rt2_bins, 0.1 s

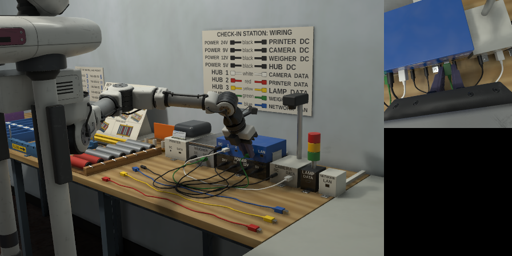R 867 -133 99, 51 0 -86, -2 -100 0, 17. Base. Camera -360 -1030 523, 71 67 -21, 68 -73 -4

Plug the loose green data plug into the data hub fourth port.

0 130 128 128 128 128 128 255 128 128 128
